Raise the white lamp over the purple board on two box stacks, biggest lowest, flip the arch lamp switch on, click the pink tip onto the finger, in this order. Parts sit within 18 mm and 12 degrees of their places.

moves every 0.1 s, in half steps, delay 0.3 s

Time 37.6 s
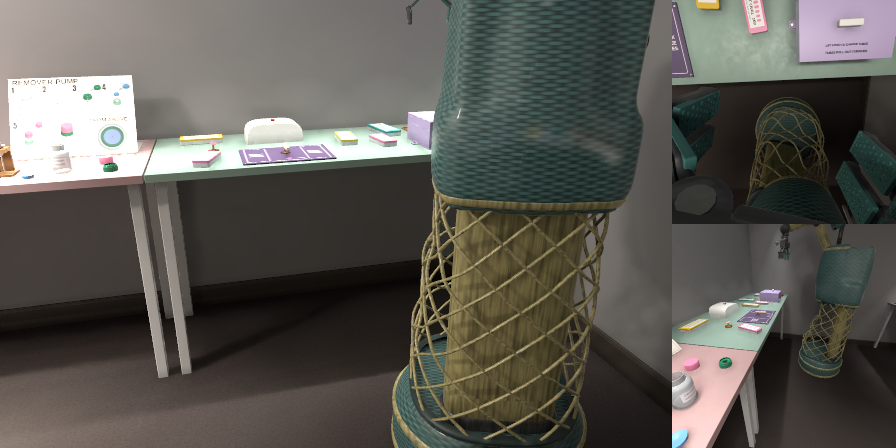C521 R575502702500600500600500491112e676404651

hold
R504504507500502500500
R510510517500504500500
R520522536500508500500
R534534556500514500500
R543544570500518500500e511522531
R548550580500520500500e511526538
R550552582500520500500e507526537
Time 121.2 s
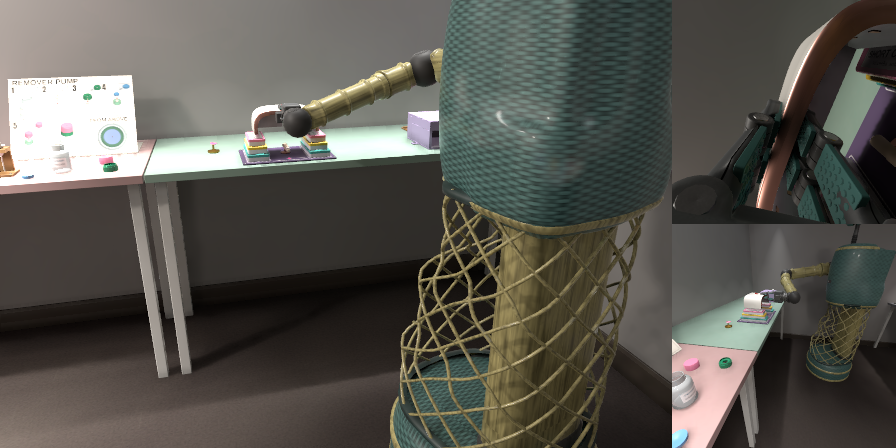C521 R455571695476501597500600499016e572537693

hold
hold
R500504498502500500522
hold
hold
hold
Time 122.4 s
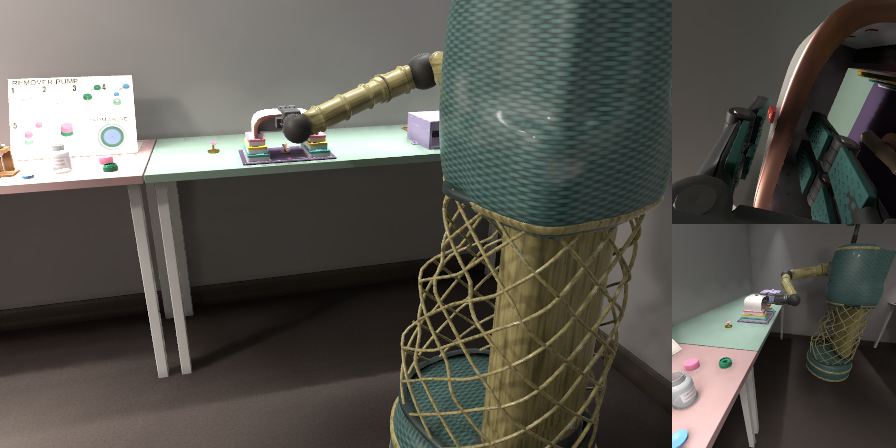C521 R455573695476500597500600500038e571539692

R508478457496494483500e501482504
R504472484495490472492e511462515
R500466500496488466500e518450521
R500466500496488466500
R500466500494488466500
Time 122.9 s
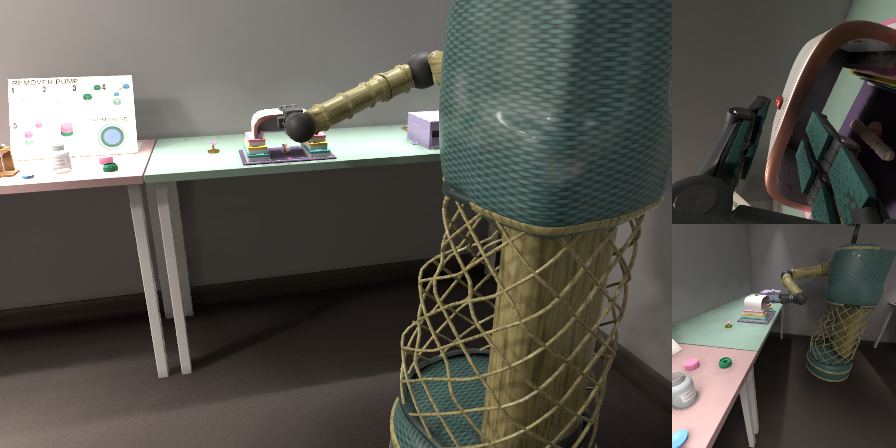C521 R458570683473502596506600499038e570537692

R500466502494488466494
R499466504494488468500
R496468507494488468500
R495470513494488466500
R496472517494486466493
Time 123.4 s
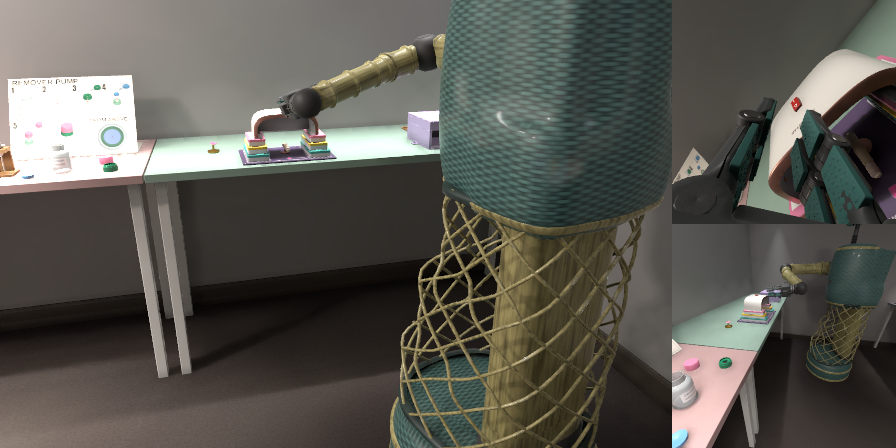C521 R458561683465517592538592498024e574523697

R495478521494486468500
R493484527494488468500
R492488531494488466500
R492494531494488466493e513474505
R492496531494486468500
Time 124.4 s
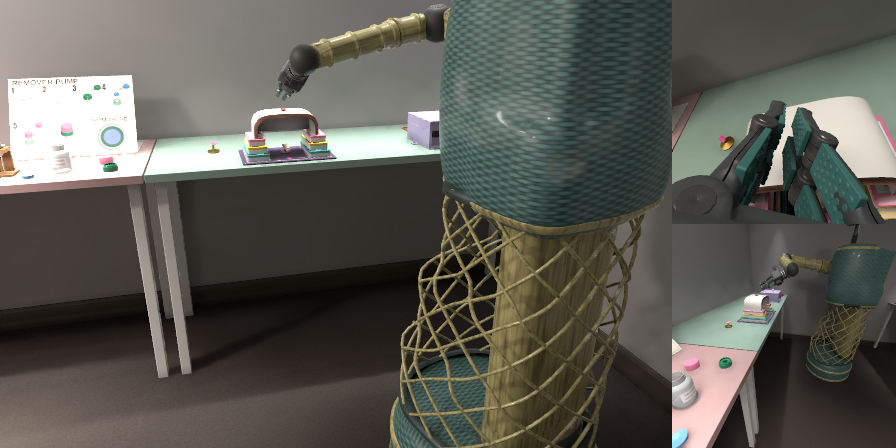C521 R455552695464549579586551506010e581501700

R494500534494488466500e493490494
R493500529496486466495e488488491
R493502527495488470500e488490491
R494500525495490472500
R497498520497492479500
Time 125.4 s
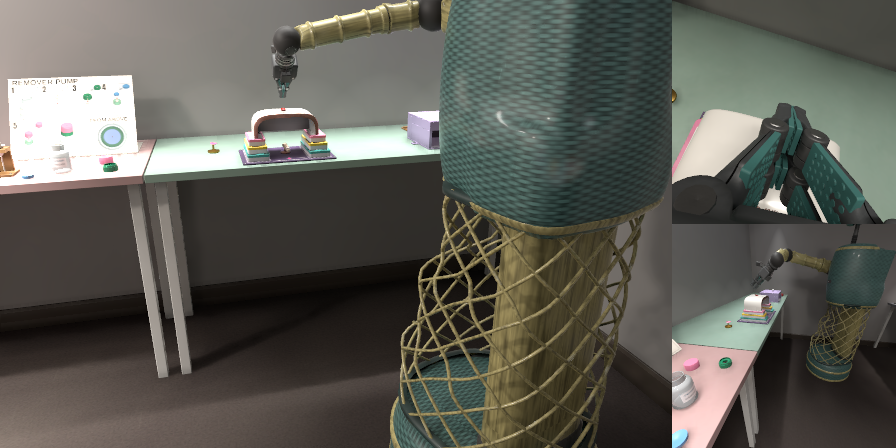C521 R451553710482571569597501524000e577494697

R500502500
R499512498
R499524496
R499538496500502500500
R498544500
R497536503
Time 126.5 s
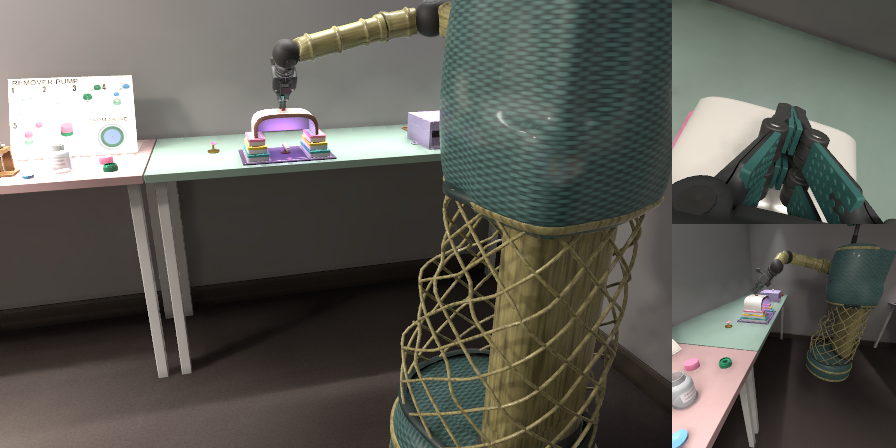C521 R450562710483570569597501524000e575498696

R501472496e504492501
R502452499
R502456500
R500472502
R498488501
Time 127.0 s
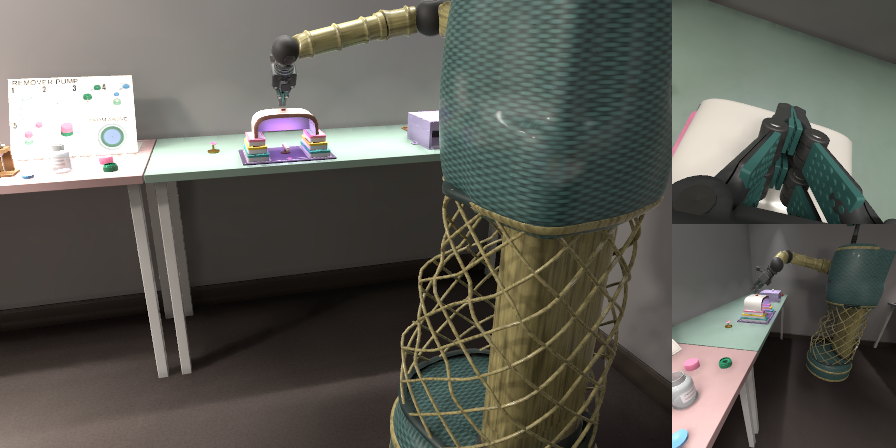C521 R450560710483571568597500524000e575497696

hold
hold
hold
B503500502
B512500506
B524500512
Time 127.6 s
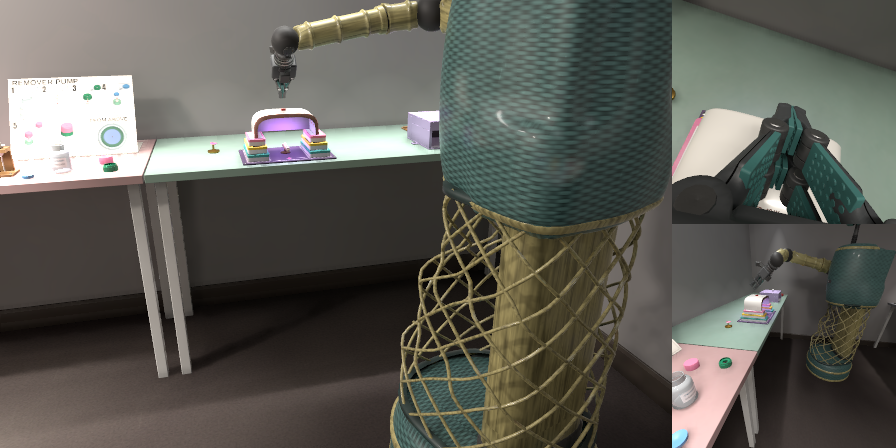C521 R451553710483571568597500524000e576494696

B536501519
B545501524
R496502499 B551501525
B554501527
B554501528
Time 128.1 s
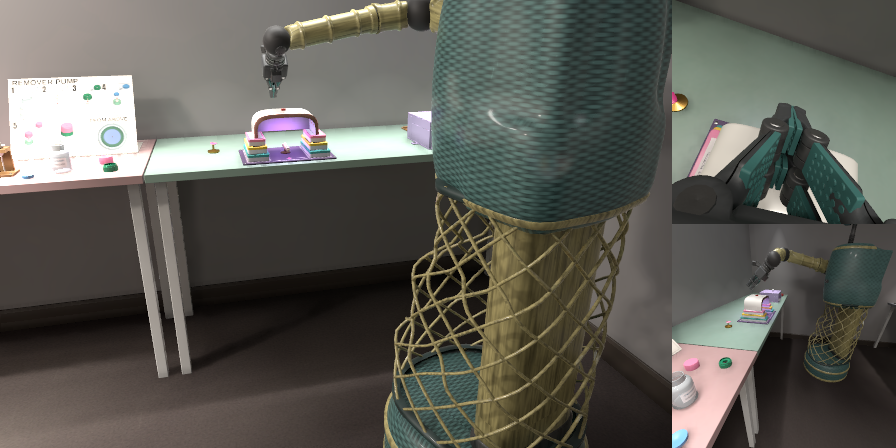C521 R440553712481571568596500527000e565494703

R498500500 B551501527
B544501524
B534501518
R504496499 B523500511
B511500505
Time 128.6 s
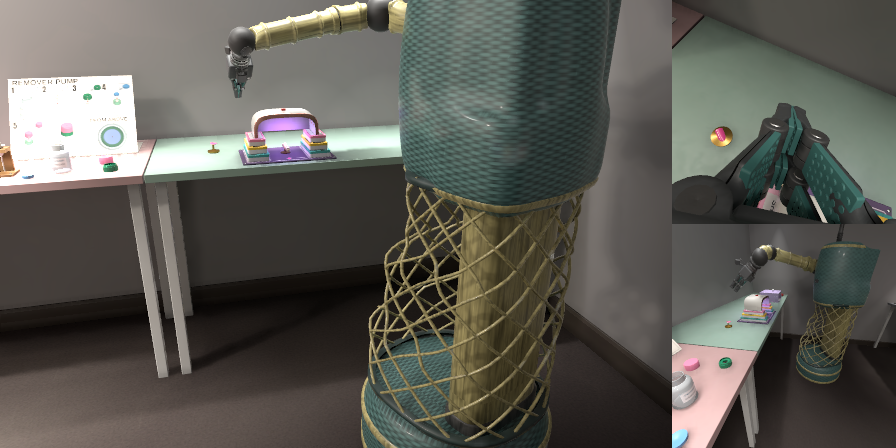C521 R407553719474571565593500537000e534494722

R504496499
hold
hold
hold
hold
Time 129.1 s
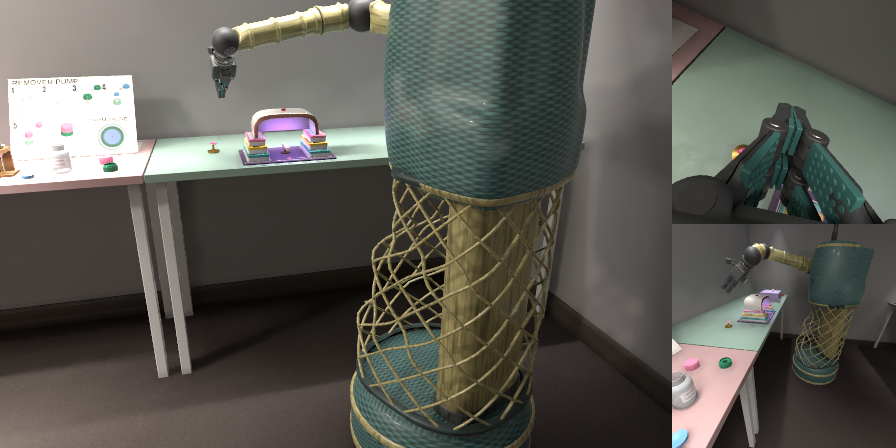C521 R396553720472571564591500540000e522494729

hold
hold
hold
hold
R500506498499496498500
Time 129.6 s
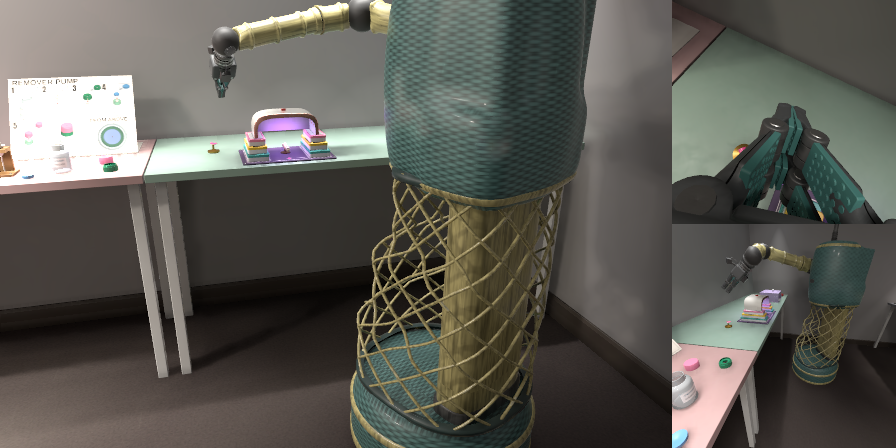C521 R396553720471571564591500541000e522494728

R499514498497492497510
R497528495493486494500
R496540493490478491518
R494550492488474489500
R496554493488472489508
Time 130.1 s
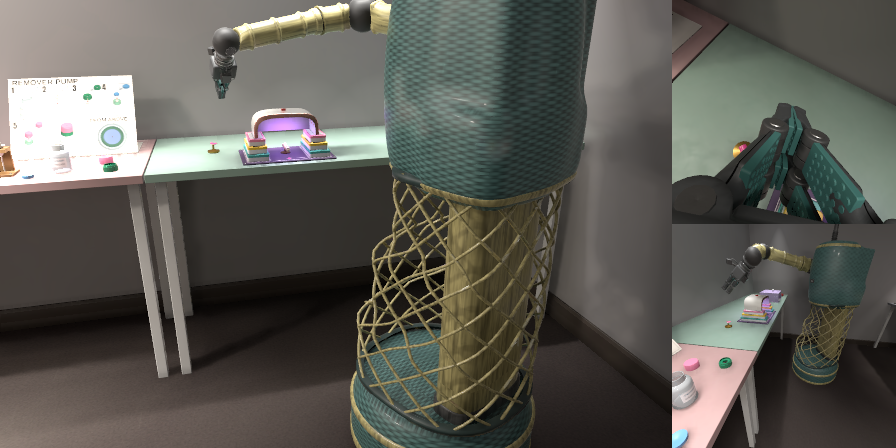C521 R395555720470572563590499543000e522494729

R496556493486470488500e512538517
R496554491486470488505e511540515
R496556491486470488500e507542512
R496554491486470488500
R496556493486470488500
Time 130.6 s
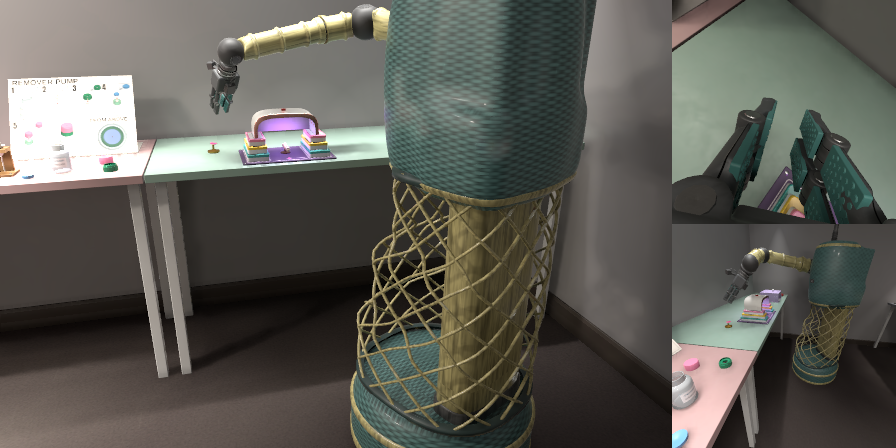C521 R394568718465581547577496564026e525502733

R498556493486470488500
R498552493488474489500
R498544493490476489500
R498532493492482492500
R499518498495490497500
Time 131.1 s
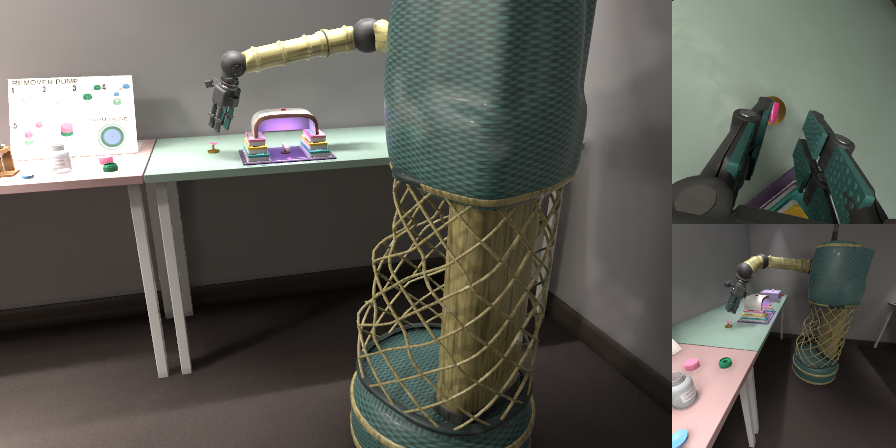C521 R393583716464590526555498583032e527512735

R500508498
hold
R500500500500500500500
hold
hold
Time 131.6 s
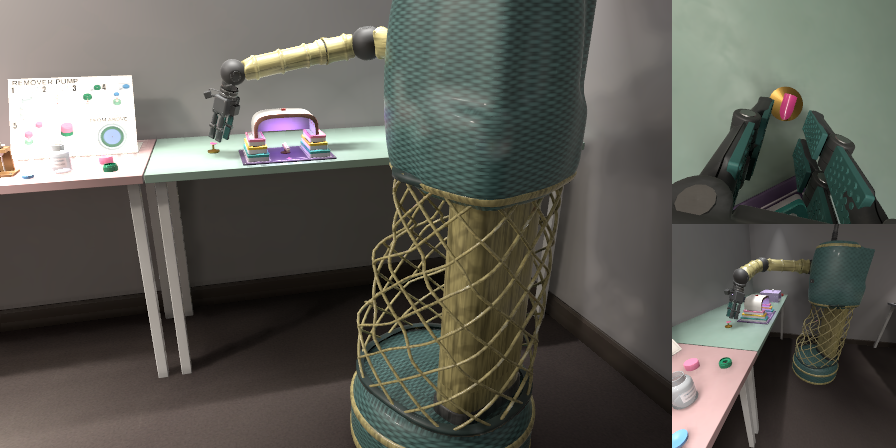C521 R392591715467593516543500590032e526518735

R498506501500502500500
R493514502500506498500
R486524505500506498500
R486530507
R491528504e490522491
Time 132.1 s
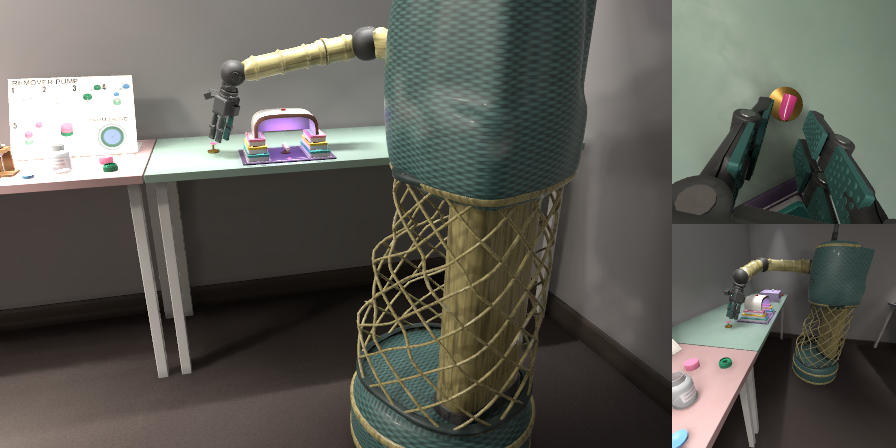C521 R392592715467593516544500590032e526518735

R493518502e497516495
R498508501e497508497
R500502500e500504500
hold
R500500500
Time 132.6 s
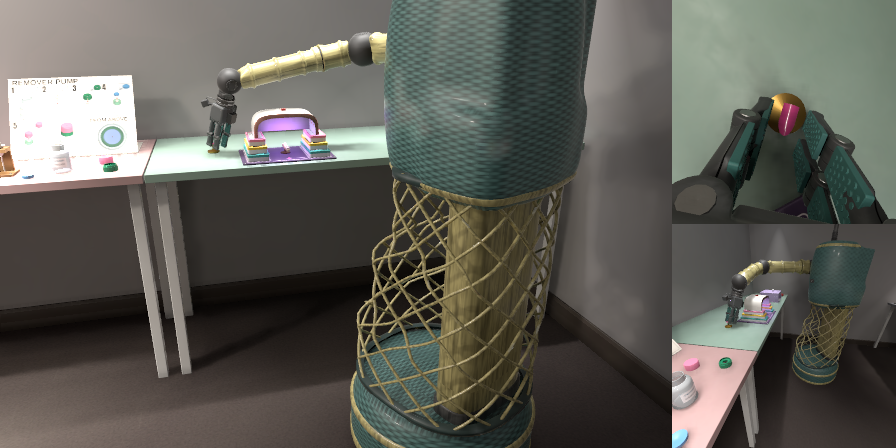C521 R389599716468593517546500589032e523523732

hold
hold
R500500500500502500481
hold
R500500500500500500500
hold
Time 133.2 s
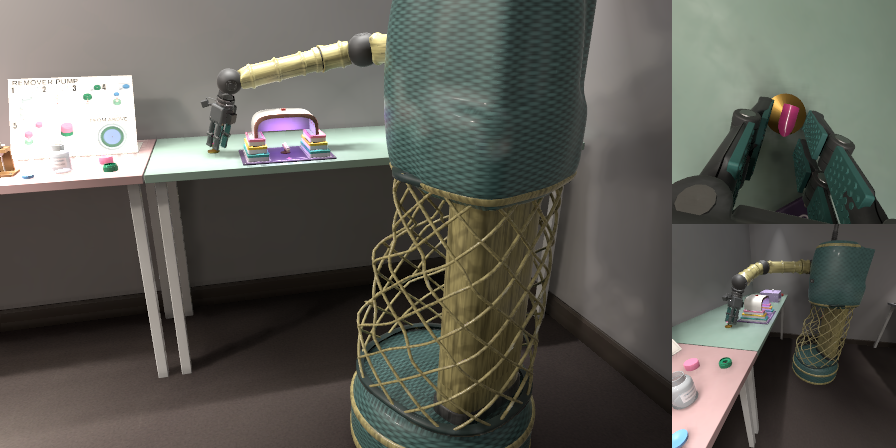C521 R389599716468593517546500589032e523523732

R500492500
R500478500
R500466500
R500464498
R500474498
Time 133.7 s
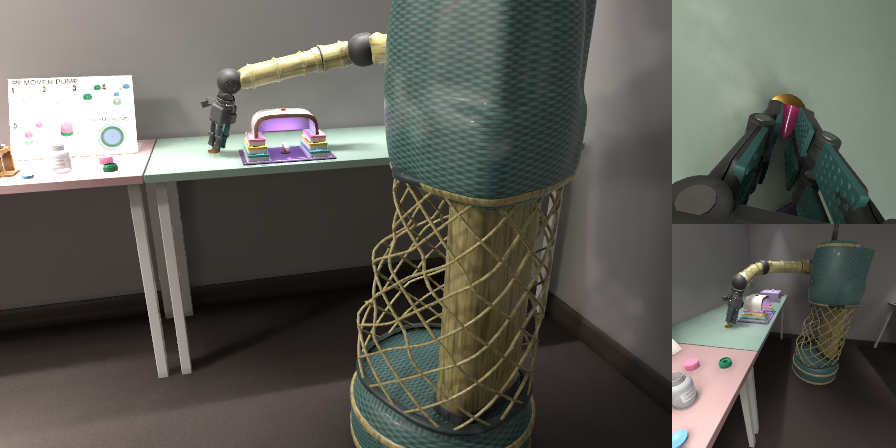C521 R389598716468593517546500589014e523523732

R500488500
hold
hold
R503496486500504500500
R506492466502508500500
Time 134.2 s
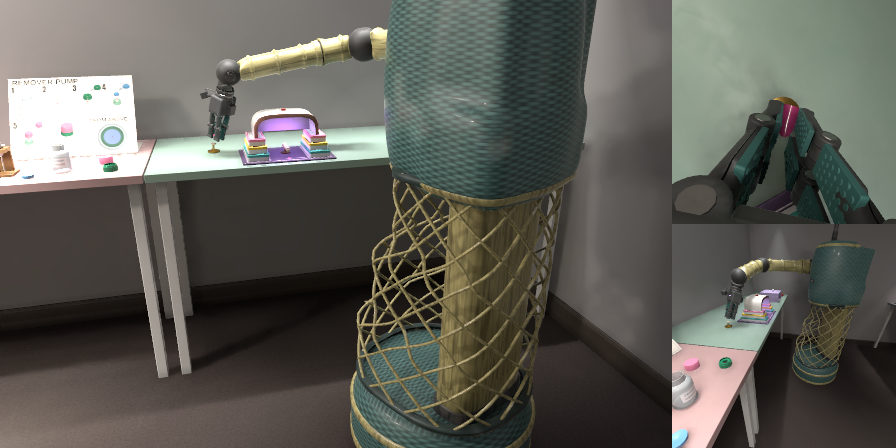C521 R389591716468593517546500589014e523519732

R510486441502514500500
R516482417501520502500
R519480404502524500500e480480481
R523478398502526500500e473484475
R535480399502526500500e477482478
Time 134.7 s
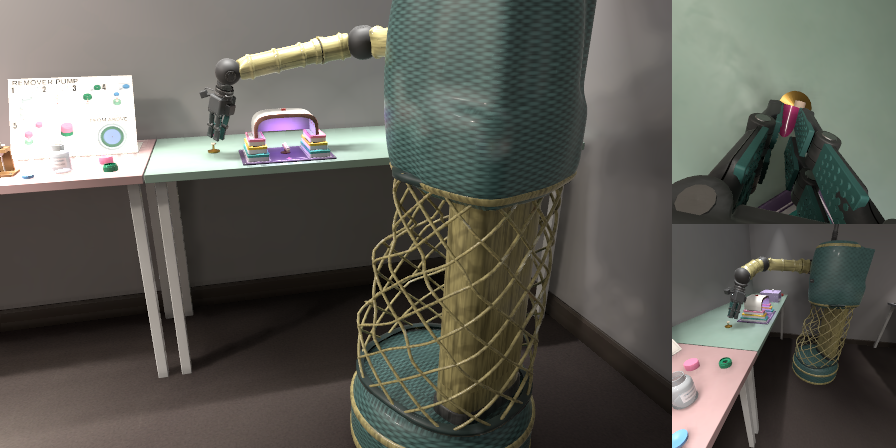C521 R390590709469593519552500586014e522516731

R550484405502526500500
R566488415500526500500
R580494427500526500500
R590498444502528500500e514490512
R599502456502528500500e519496517
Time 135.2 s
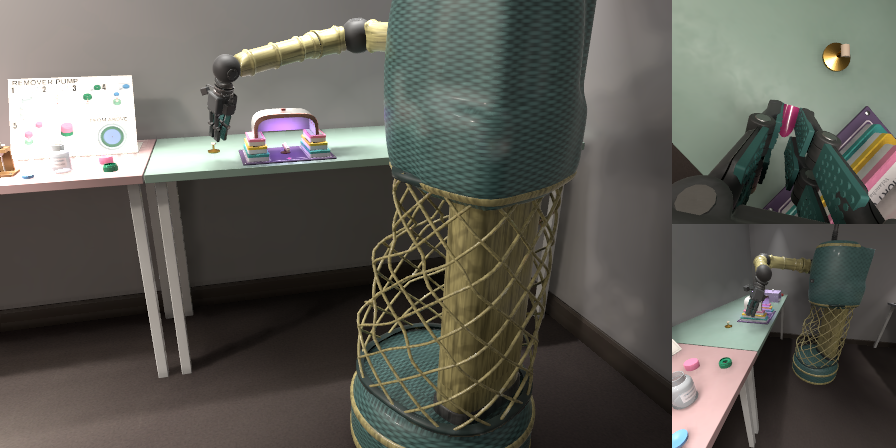C521 R400584682473592528571499571014e517510726

R605506474500526500500e527502525
R609508492500526500500
R608512512500528500500
R607514526500528498500e553504544
R603516533500526498500e556508542
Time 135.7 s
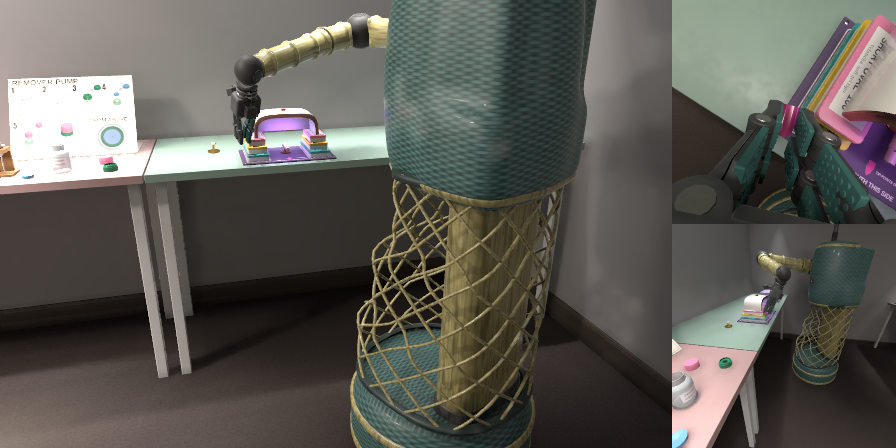C521 R425584668479591535586500551014e521508730

R596520538500524498500e556512540
R568528543500518498500e549514535
R537536544500510498500e539520526
R514538536500504498500
R502526527
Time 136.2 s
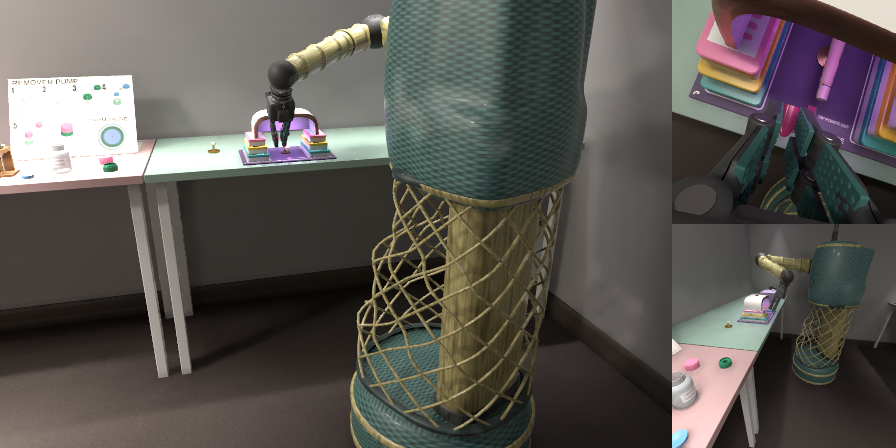C521 R451588673487591539595501531014e536509742

R497510514
hold
R500500500
hold
hold
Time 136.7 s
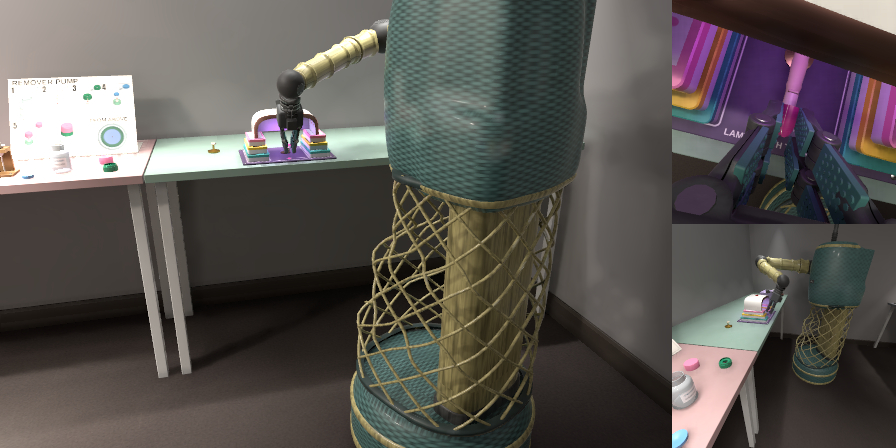C521 R458596683490591540597500524014e542513746

hold
R497502505
R495504511
R497506512
R498508510
R498508508
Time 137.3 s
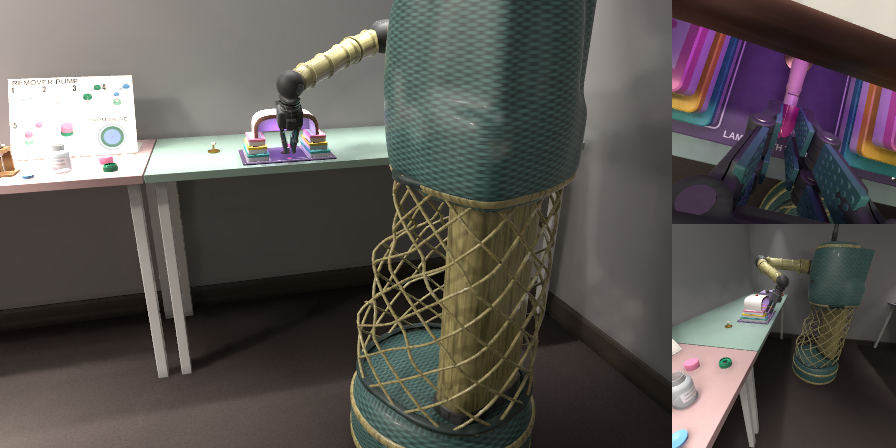C521 R457596684490591540597500524014e542513746

R498508508
R499508506
R500508502
hold
hold
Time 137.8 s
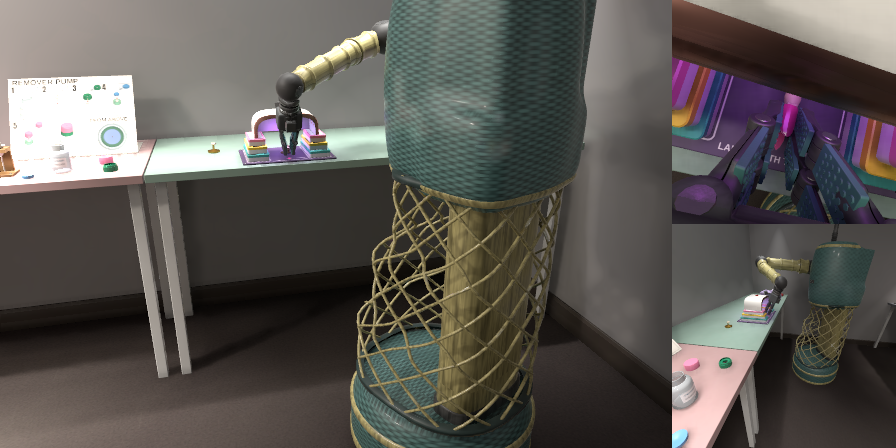C521 R457598687490591540597500524013e543513746

hold
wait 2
R500496500
R500494500
hold
hold
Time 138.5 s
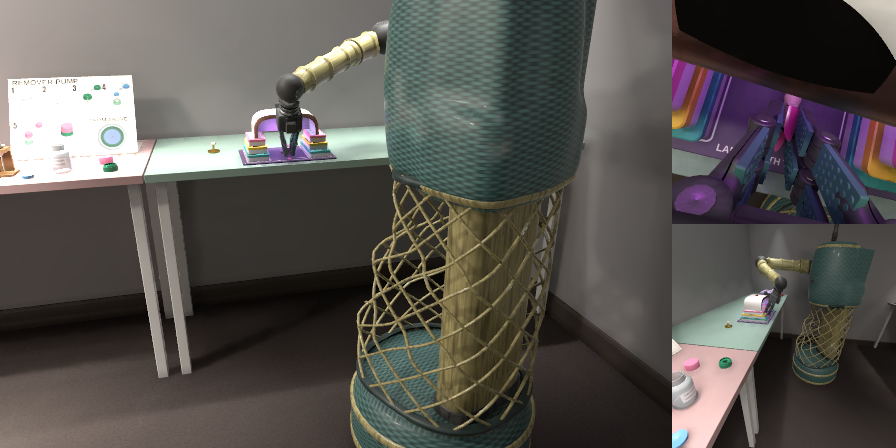C521 R457599687490591541597500524013e543514746

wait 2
R498500500
hold
R498498500
R498496500
hold
R499496498
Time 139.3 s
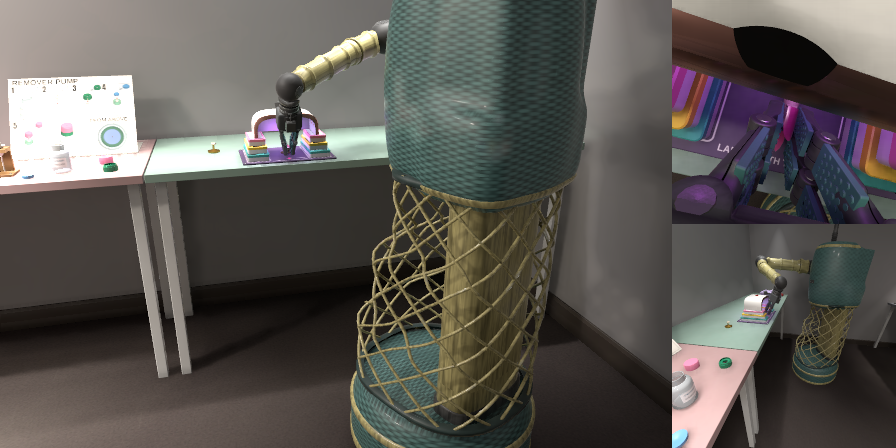C521 R457598687490591540597500524013e543513747

R499496498
hold
hold
hold
hold
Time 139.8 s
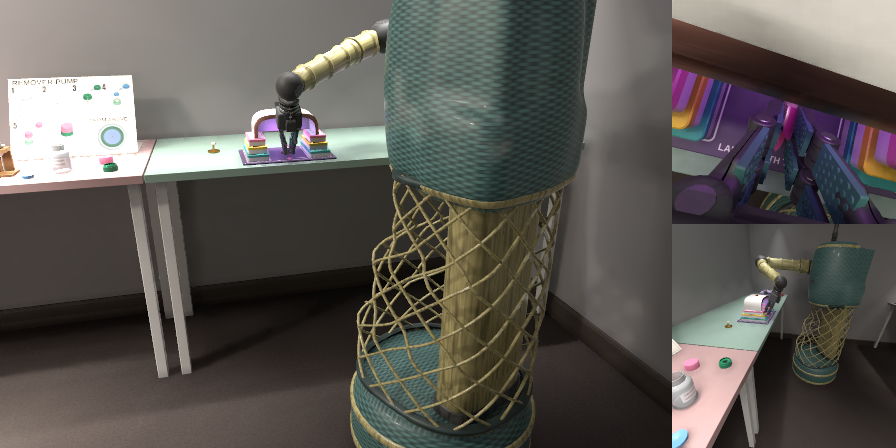C521 R457598687490591540597500524013e543513746

R498498500500500500503
hold
hold
hold
hold
hold
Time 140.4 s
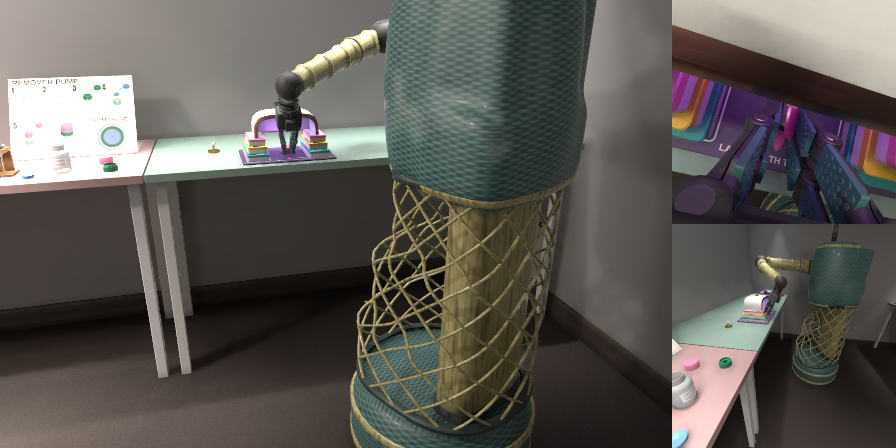C521 R456597687490591540597500524016e543513746

R502502500
R504504501
R502506500
R500508500
R500508500
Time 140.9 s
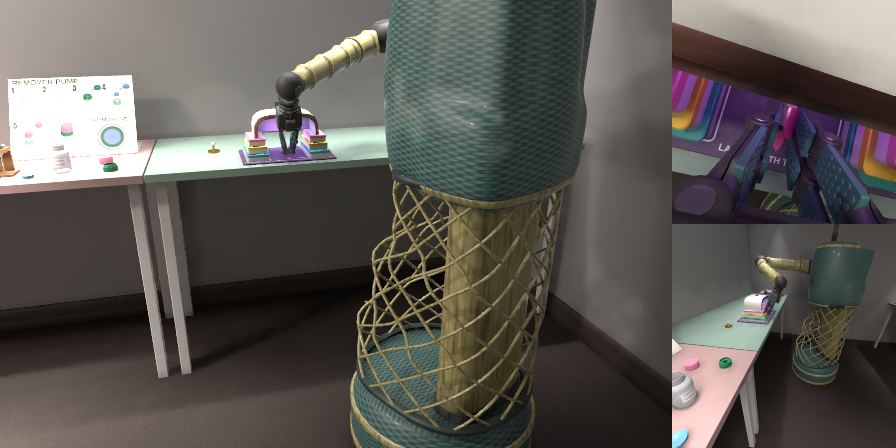C521 R457598687490591540597500524016e543513746

R500506502
R500504502
hold
hold
hold
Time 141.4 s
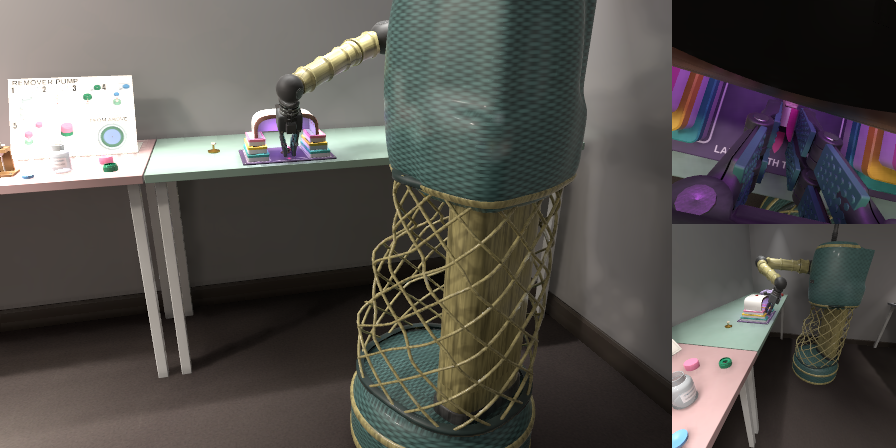C521 R457599687490591540597500524016e543514747

hold
R499498498
R497494497
R496494499
R496496499
